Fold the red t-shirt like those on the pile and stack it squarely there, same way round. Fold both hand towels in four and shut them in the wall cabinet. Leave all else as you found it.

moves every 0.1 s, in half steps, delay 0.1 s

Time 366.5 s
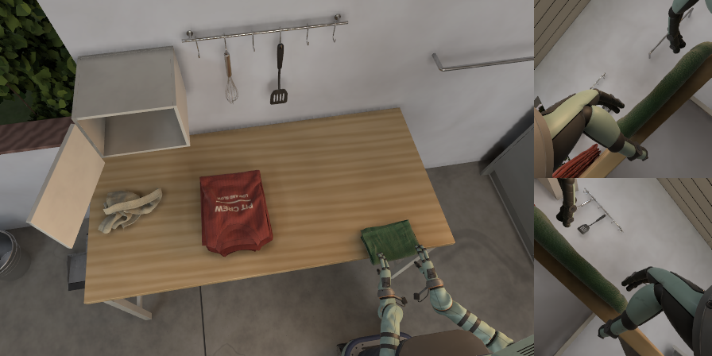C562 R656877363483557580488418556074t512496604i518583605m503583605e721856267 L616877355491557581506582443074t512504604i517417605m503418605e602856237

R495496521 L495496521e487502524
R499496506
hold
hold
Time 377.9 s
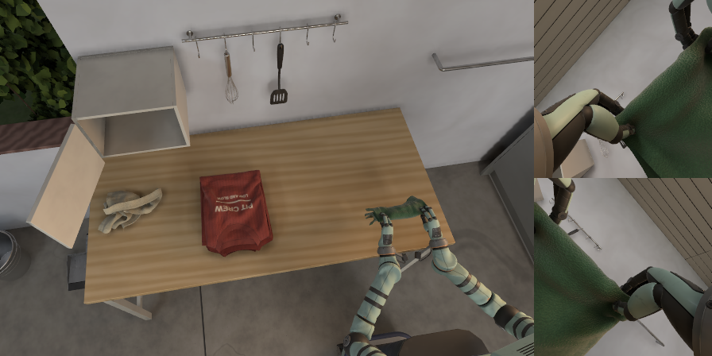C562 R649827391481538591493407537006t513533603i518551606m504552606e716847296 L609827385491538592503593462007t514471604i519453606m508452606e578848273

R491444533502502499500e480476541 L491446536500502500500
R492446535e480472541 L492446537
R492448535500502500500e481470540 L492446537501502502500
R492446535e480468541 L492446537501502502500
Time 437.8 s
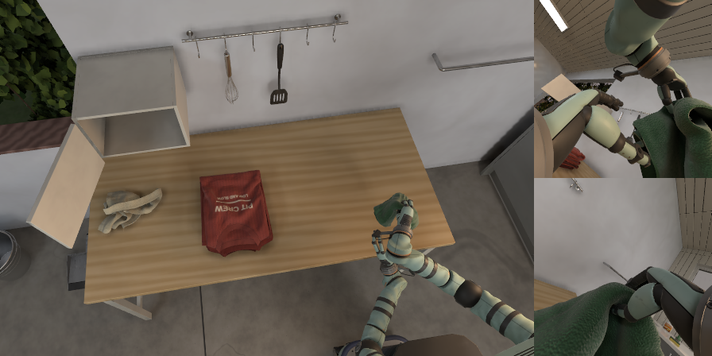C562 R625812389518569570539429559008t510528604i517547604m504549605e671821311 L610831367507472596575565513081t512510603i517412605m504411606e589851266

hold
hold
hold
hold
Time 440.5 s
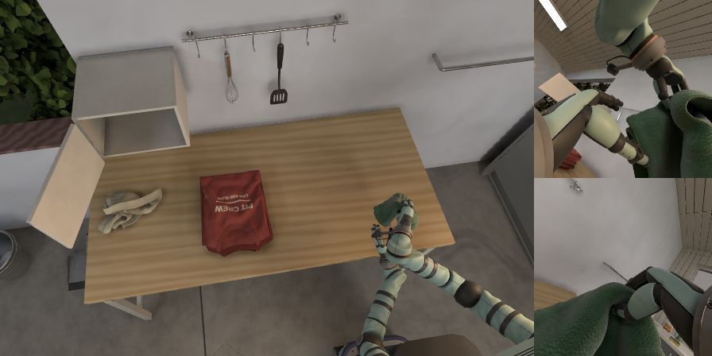C562 R624812389518569570539429559008t510528604i517547604m504549605e671821311 L610829374507472596575565513081t512510603i517412605m504411606e590849271

L501486536
L501486536
L503488532e504474541
L502490520e499480527
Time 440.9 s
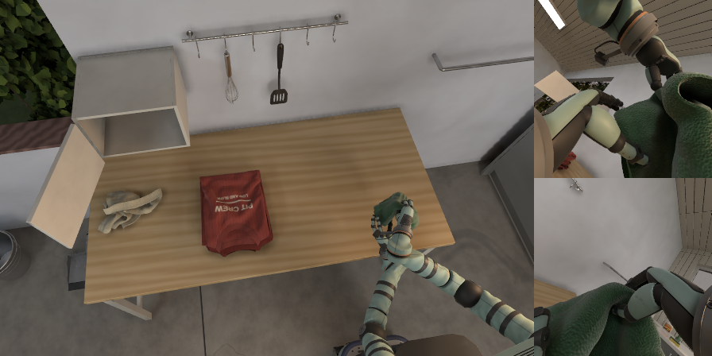C562 R625812389518569570539429559008t510528604i517547604m504549605e671821311 L611827383507472596575564514081t512510603i517412605m504411606e592843281

Le498492511
L500496497
hold
hold
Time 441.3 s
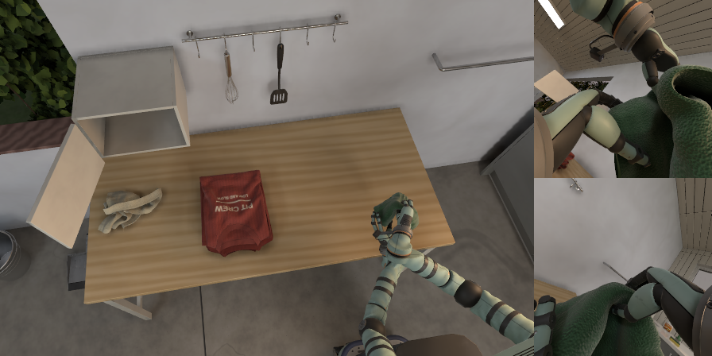C562 R625812389518569570539429559008t510528604i517547604m504549605e671821311 L611826384507472596575565513081t512510603i517412605m504411606e592842283

hold
hold
hold
hold
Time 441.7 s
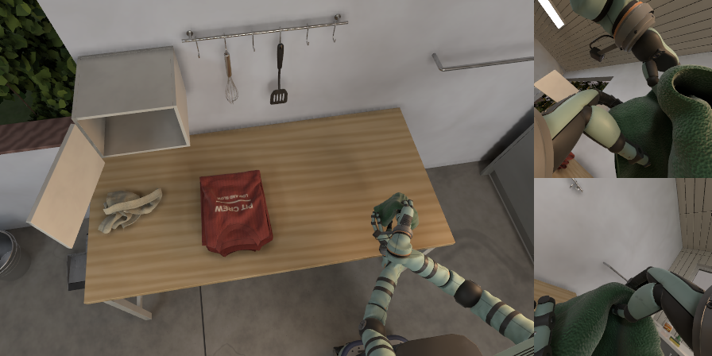C562 R625812389518569570539429559008t510528604i517547604m504549605e671821311 L611826384507472596575565513081t512510603i517412605m504411606e592842283

hold
hold
hold
hold
hold
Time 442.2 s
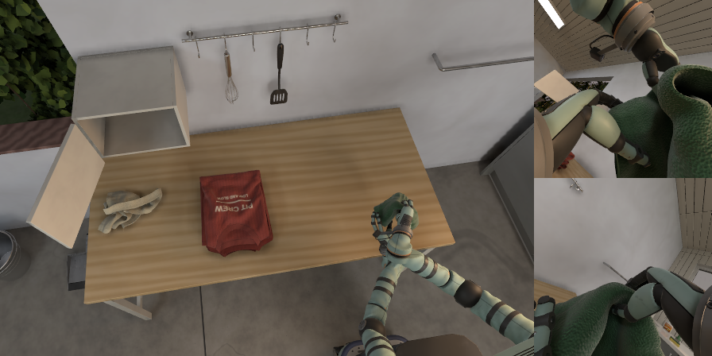C562 R625812389518569570539429559008t510528604i517547604m504549605e671821311 L611826384507472596575565513081t512510603i517412605m504411606e592842283

hold
hold
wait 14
Lt500497501i500502500m500503499
hold
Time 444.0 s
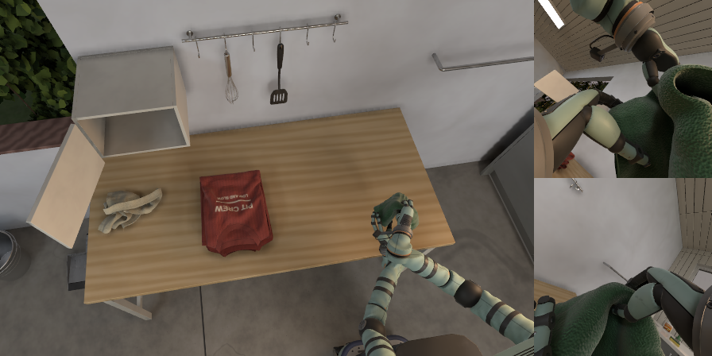C562 R625812389518569570539429559008t510528604i517547604m504549605e671821311 L611826384507472596575565513081t512510603i517412605m504411606e592842283

Lt500495501m500500499
L500496497t500495501i500502500m500504500
Li501500499
Li501500499
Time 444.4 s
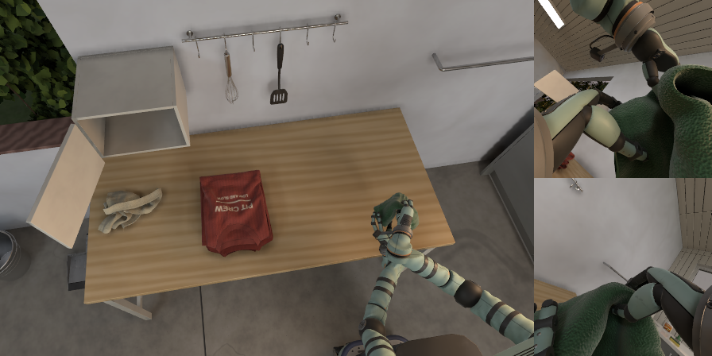C562 R625812389518569570539429559008t510528604i517547604m504549605e671821311 L611826384507472596575565513074t512504604i517420607m504416605e592842282

Li500498498
Li500497498
Lt500498500i500494498m500501500
L500496497t501487501i500501500m500505500
Lt500497500i500496498m500504500
Li500497498
Li500495498
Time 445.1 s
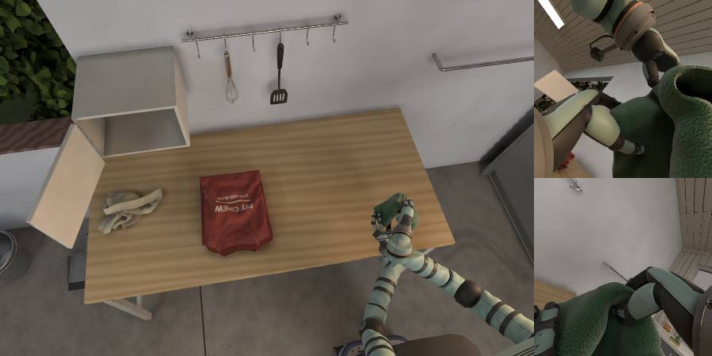C562 R625812389518569570539429559008t510528604i517547604m504549605e671821311 L611826384507472596575565513063t513497605i517422607m504421605e591842282

Li500496498
Li501496498
Li501496498
Lt500491500i500498499m500504500
Lt500500499i500492498m500501500
Lt500501500i500496498
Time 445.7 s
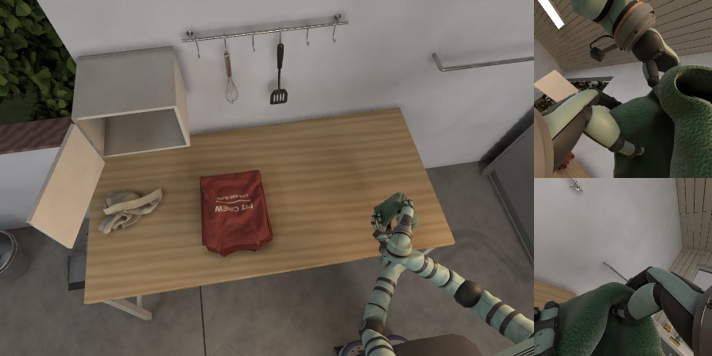C562 R625812389518569570539429559008t510528604i517547604m504549605e671821311 L611826384507472596575565513062t513497605i518422607m504423605e591842282

Lm500498500
Lt500501500i500502499m499500500
L500496497t500497500i500503499m500503500
Li500505500
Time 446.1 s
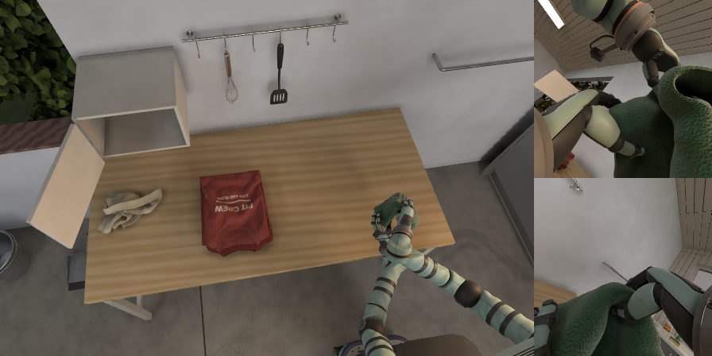C562 R625812389518569570539429559008t510528604i517547604m504549605e671821311 L611826384507472596575565513066t512499605i518419605m503422605e591842282

L499496498i500505500
Lt500493500i500505501m500503500
Lt500499500i500501500m500501500
Lt500497500i500505500m500503500
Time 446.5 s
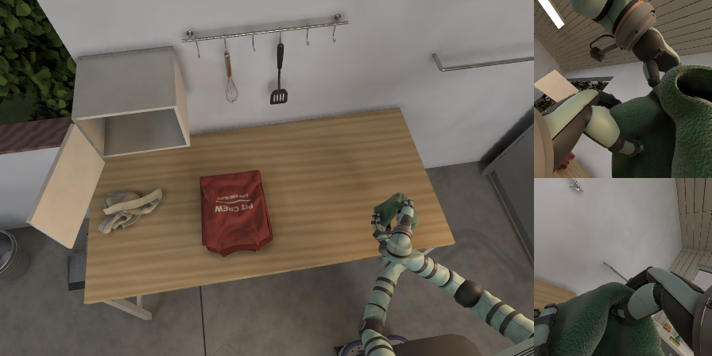C562 R624812389518569570539429559008t510528604i517547604m504549605e671821311 L610826384507472596575565513057t513494605i517425606m504426605e591842282

L500494497i500503500
Lt500499500i501500500m500501500
Lt501485499i500507500m500505500
Lt500499500i500500499m500501500
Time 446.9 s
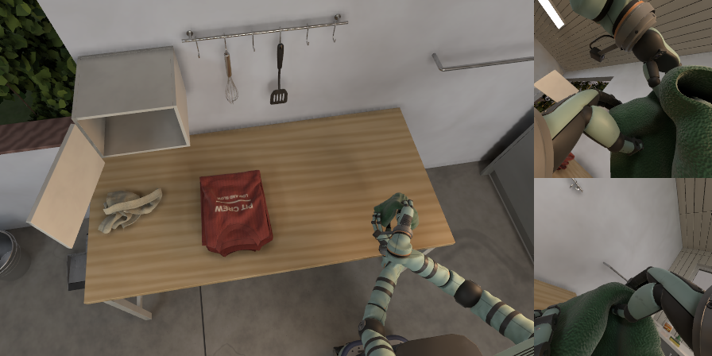C562 R625812389518569570539429559008t510528604i517547604m504549605e671821311 L610826384507472596575565513051t513491605i518427606m504428605e591842282

Lt500498500i500504500m500504500
Lt500497500i500502500
Lt501484497i500510499m500506499
L500496497t500498500i500503500m500503500
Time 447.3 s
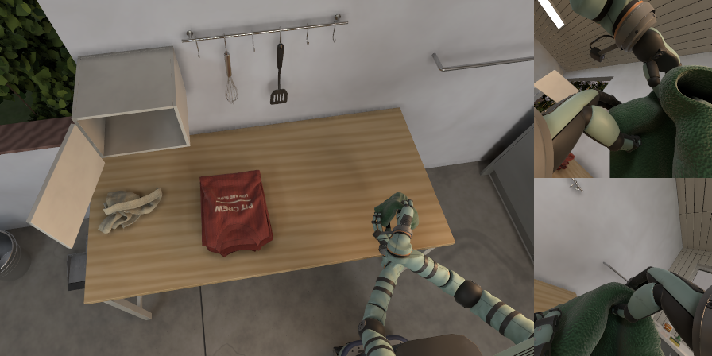C562 R625812389518569570539429559008t510528604i517547604m504549605e671821311 L610826384507472596575565513039t513484604i518433605m504432605e591842282

Lt500495500i500504500m500503500
Lt500491498i500508499m500505499
Lt501482496i500513498m500508499
L500496497t500502500i500500501m500500501
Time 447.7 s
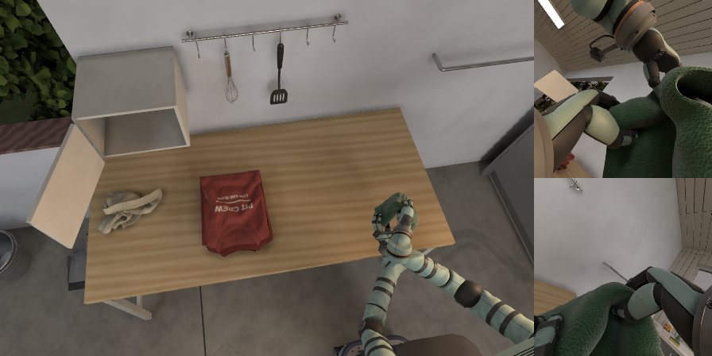C562 R624812389518569570539429559008t510528604i517547604m504549605e671821311 L610826384507472596575565513026t513477603i518440605m504437604e591843282

Lt500505502i500498501m500499501
Lt500495499i500505499m500502500
L500496497t502480494i499515496m500508498
Lt504468485i499522492m500512496
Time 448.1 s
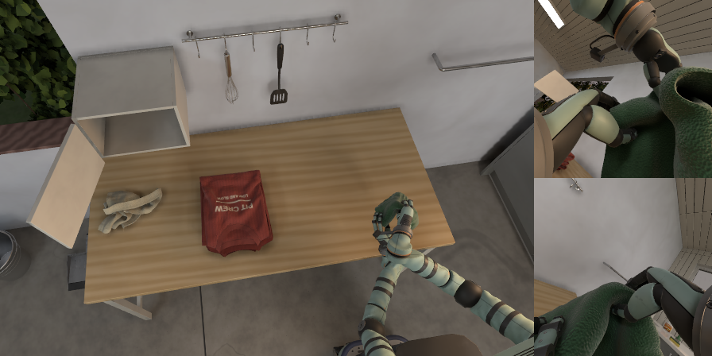C562 R624812389518569570539429559008t510528604i517547604m504549605e671821311 L610826384507472596575565513014t513470602i518447604m504441604e591843282

Lt504473486i499519492m500512496
L500496497t503475486i500519492
Lt503475486
L499496498i499519492m500508498
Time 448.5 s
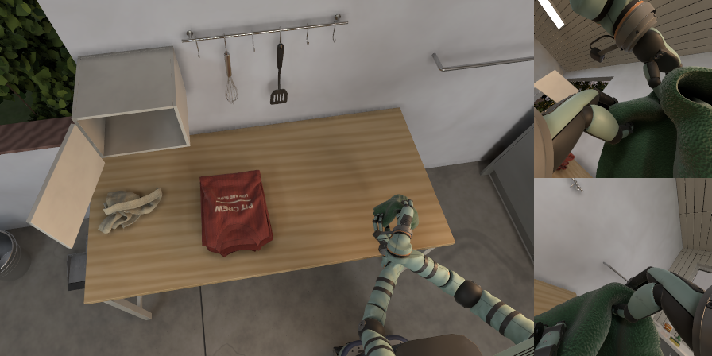C562 R624812389518569570539429559008t510528604i517547604m504549605e671821311 L610826384507472596575565513006t515466602i521449603m503446603e591843282

Lt502474485m500509497
L500494497t502473485i492517493m500510497
Lt502472484m500511496
Lt502471484
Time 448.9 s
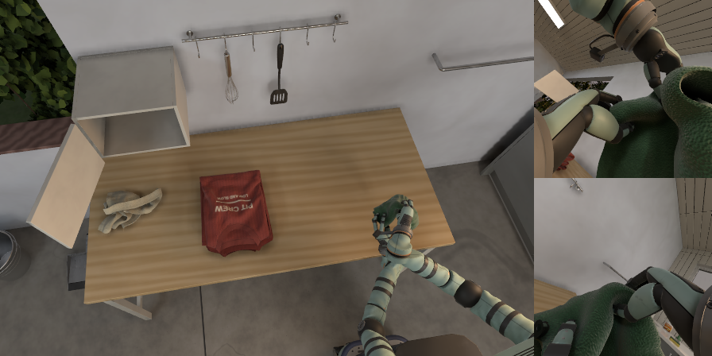C562 R624812389518569570539429559008t510528604i517547604m504549605e671821311 L610825384507472596575564513006t516467602i526452604m503446604e591843282

Li490517493m500511496
Lt502470483m501511495
Lt502469483i491518492m501512495
hold
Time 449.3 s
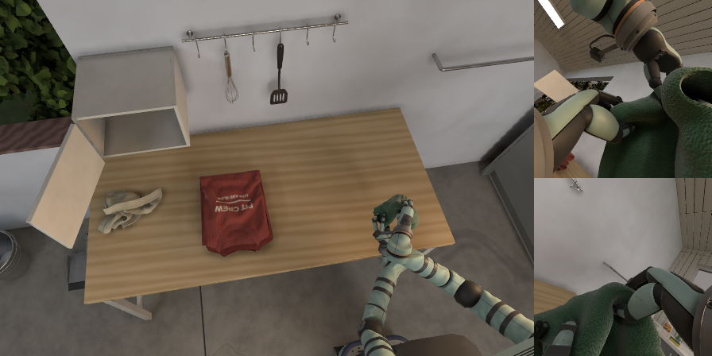C562 R624812389518569570539429559008t510528604i517547604m504549605e671821311 L610825384507472596575564513006t515468603i524451605m504447604e591843282

Li493520490
Lt505469482i498523489
hold
hold
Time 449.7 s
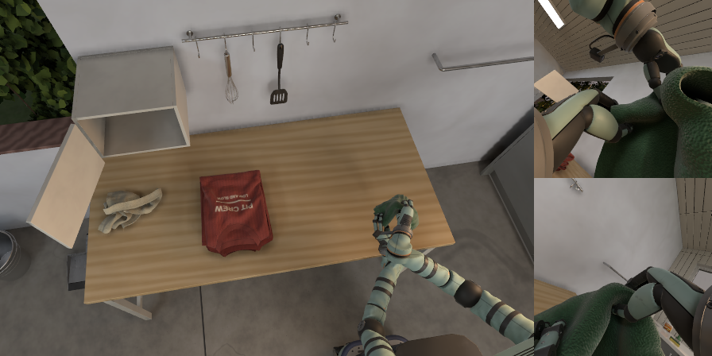C562 R624812389518569570539429559008t510528604i517547604m504549605e671821311 L610825384507472596575565513006t512467603i517450605m504448604e591843282

Lm500512495
hold
hold
hold
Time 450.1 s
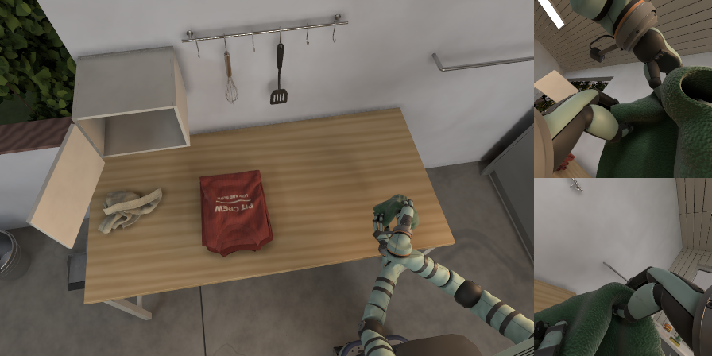C562 R624812389518569570539429559008t510528604i517547604m504549605e671821311 L610825384507472596575565513006t513467603i519450605m503448605e591843282

hold
hold
hold
hold
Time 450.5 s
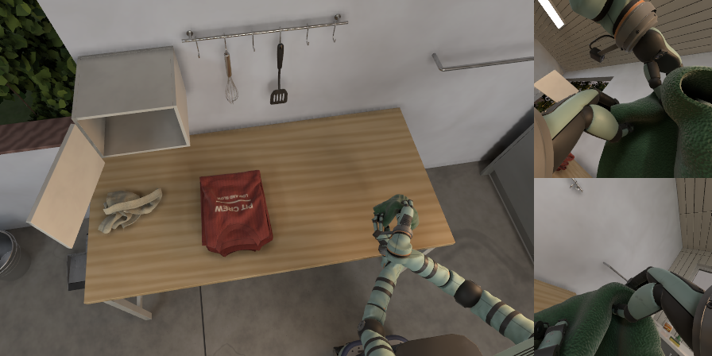C562 R624812389518569570539429559008t510528604i517547604m504549605e671821311 L610825384507472596575565513006t513467603i519450605m503448605e591843282

hold
hold
R502496499501498502500
R506502501503490500500e528506512 L500498500496502508500
R509508503504480502500 L499500506490504514500
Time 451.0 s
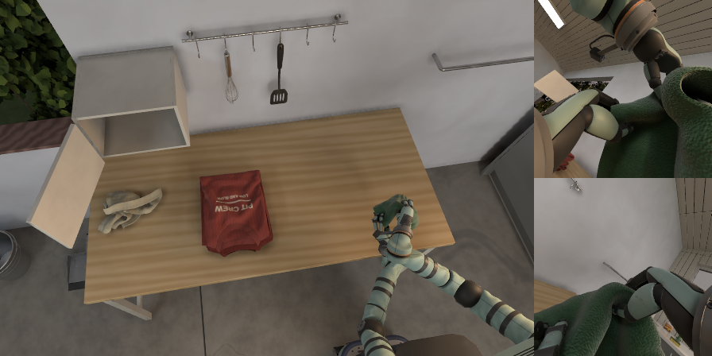C562 R624812389517568571539429559008t510528604i517547604m504549605e674822312 L610825384508473596575565513006t513467603i519450605m503448605e590843282

R512510506505476504500e558512520 L500502507490504517500
R512512506505476504500e560508519 L499500506490504517500
R512510506506476501500 L499500506490506517500
R512510506506476501500 L499500506490506517500
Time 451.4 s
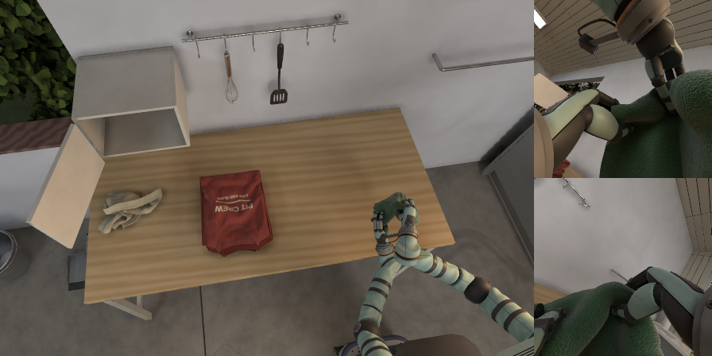C562 R626815391503565576529427562008t511528604i517548605m504549605e686824316 L610827386514482597566575505005t513467603i519450605m503448604e585844281

R511510505505476504500 L500498507490506517500
R512510506505476504500 L500498507490504517500t504468481
R512512506506476501500 L502498506490504517500
R512510506506476501500 L500498507490506517500
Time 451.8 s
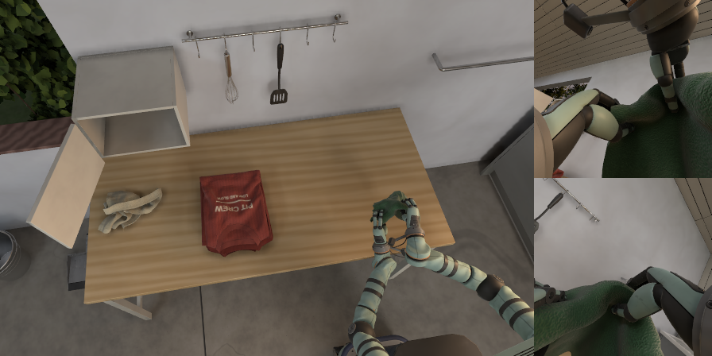C562 R628817392490563577520425563008t512528604i517548605m504549605e696825317 L610827388518490598558582497005t514467603i519450605m503449604e582844280

R510510508504476502500 L500498507491506518500
R510510508505476504500i500477488 L503496508490504517500
R512510506505476504500 L501498509488504518500
R512510506506474501500 L503498508488506518500
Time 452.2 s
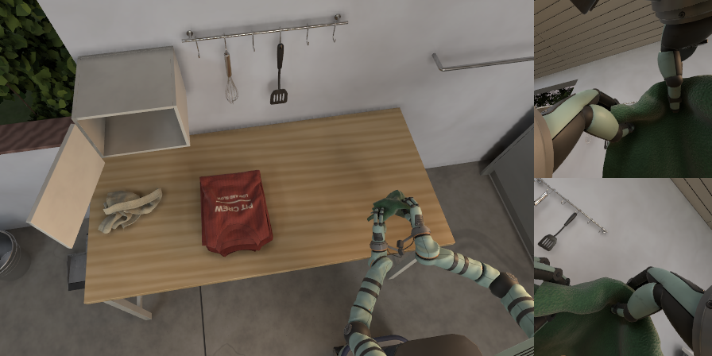C562 R629820394475559577510423563008t512528605i517548605m504549605e707824319 L610828390523500597546588489005t514468603i519450605m503449604e578844280

R510510508506474501500 L502496506490506517500t504467481
R510510508505476504500 L500496507490504517500
R510510508505476504500 L503496508490504517500
R510510508506476501500 L504496509490506517500i498523489
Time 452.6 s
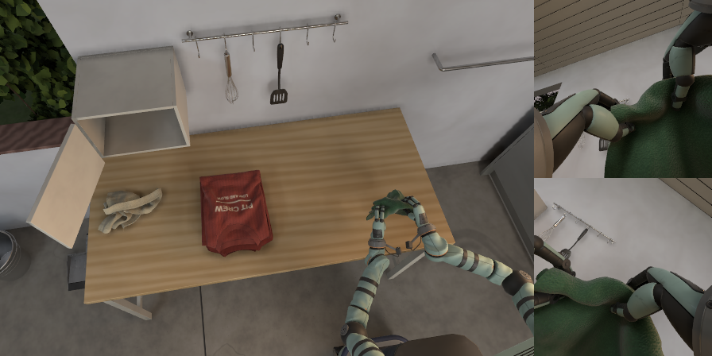C562 R631824397458555572499420560008t513528605i517548605m504549605e719821320 L610828393525513596532592479005t514468604i519450605m503449604e575843280

R510510508506480501500 L504496509490506517500
R510510508504484502500 L503498508490504517500
R509510506t504538479 L505498507490504517500
R509510506 L506496508490506517500
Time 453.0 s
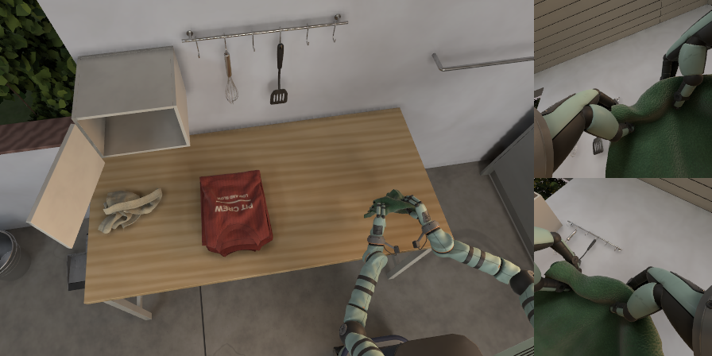C562 R633826398448552568492418557008t514528605i516548605m504548605e722820320 L611829395527522594521594472005t514468604i517450605m503450604e574843280

R506508505 L506496508490506517500
R506508505 L505496507491504516500m501510496e506496508
L502496503495502511500
R502498499
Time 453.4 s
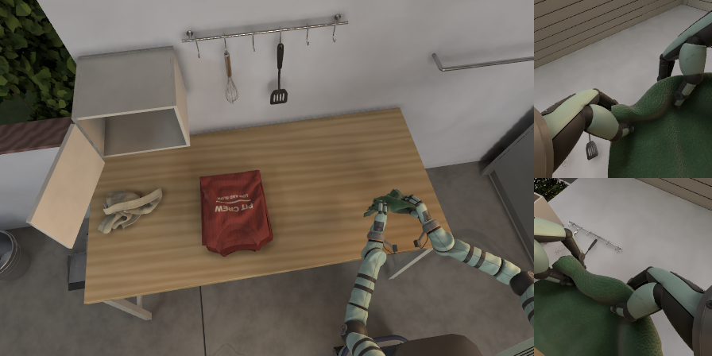C562 R634829400448552568491418556007t514528605i516549605m504548605e722821319 L613829397527533591508593464005t514468604i517451605m503450604e575842281

Li500523488
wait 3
R499496498
R498496497 L500498497
hold
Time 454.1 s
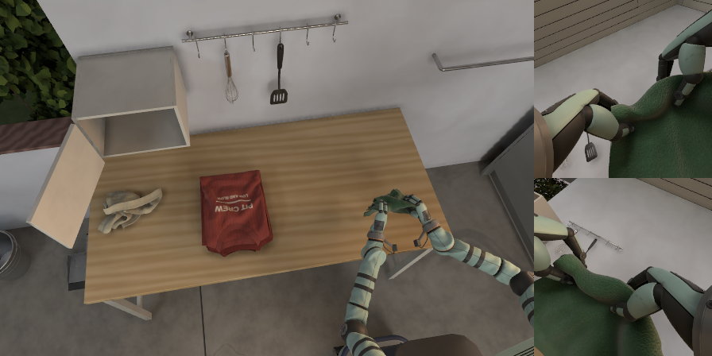C562 R634829400448552568492418557007t514528605i516549605m504548605e722821319 L613830397526534590506593464005t514468604i517451605m503450604e576842281

hold
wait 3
R517516515 L516516516497500500500
R533534533e499502498 L533536533
R540542540 L539542539500500500500
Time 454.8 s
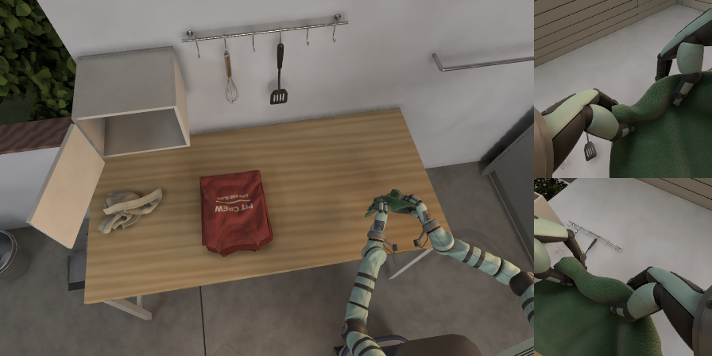C562 R637832403448552568492418556007t514528605i516549605m504548605e722821319 L615833400527534590506593463005t514468604i517451605m503450604e576839286

R534542535 L533540533
R506538508 L505536507
R475530478 L474530479
R459528465 L457528466
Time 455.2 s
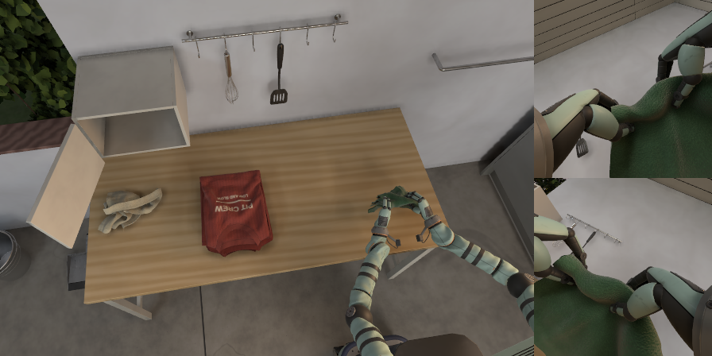C562 R641842408448552567492418557007t514528605i516549605m504548605e719825317 L619842405526534590506593463005t514468604i517451605m503450604e577835290

R455528463 L455530463
R458532461 L458534461
R464536455e477522484 L462536456
R464534452 L464536452
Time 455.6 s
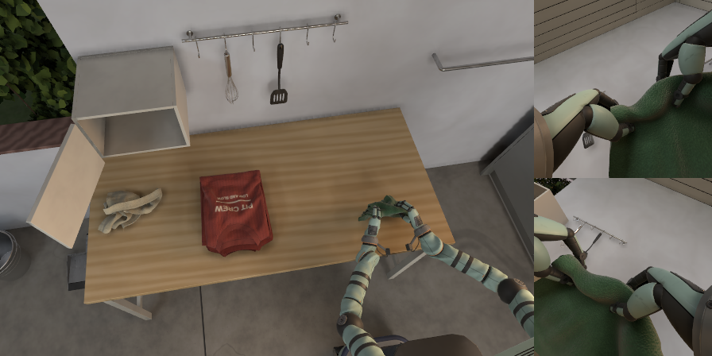C562 R632849401448552568492418556007t514528605i516549605m504548605e714830314 L610849398527534590506593463005t514468604i517451605m503450604e571838285

R463534450 L463534450
R463536447 L463534450
R463536447499498498500 L463536447
R463536447 L463536447
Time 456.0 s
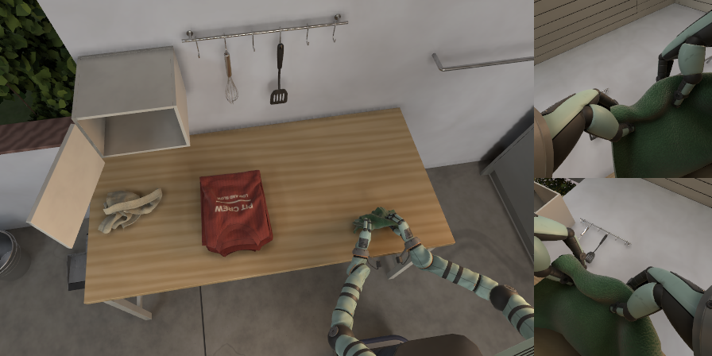C562 R624857390448552568492418556007t514528605i516549605m504548605e709835309 L602857387527534590506593463005t514468604i517451605m503450604e563842276

R465536446 L463534447
R467532450 L467532450
R471528452 L472530453
R472526453 L474528455e476498476
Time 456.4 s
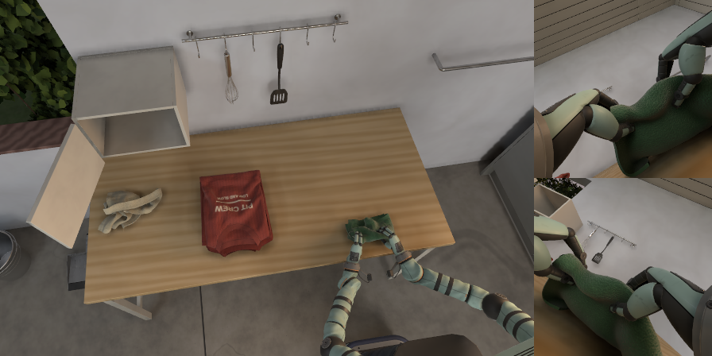C562 R616866379448553567491418557007t514528605i516549605m504548605e703840303 L594866376527534590506593463005t514468604i517451605m503450604e556844267

R475526454 L474526455
R480520458 L480518458
R487514460 L487514460
R492510464 L491510462
